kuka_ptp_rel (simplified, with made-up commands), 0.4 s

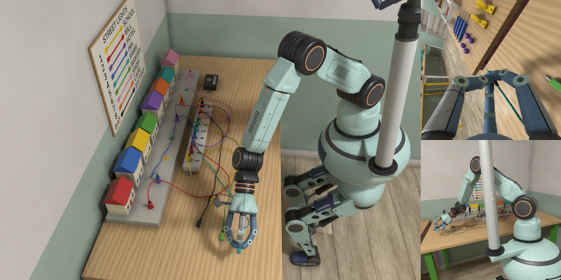R joints -41 39 105 108 34 27, 337 533 846, 2 81 -59, 5 -59 -81, 1, tips 0 -3 141, 11 2 144, -11 3 144. Torso joints 211. Base. Camera 331 1077 1790, 11 -71 -69, -99 -13 -2

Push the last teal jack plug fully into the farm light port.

PTP_REL {A1 9.37, A2 -9.00, A3 11.13, A4 -13.02, A5 3.22, A6 -9.39}
GRIP(30.1)
SET_thumb({thumb_x 0.0, thumb_y -0.8, thumb_z 1.2})
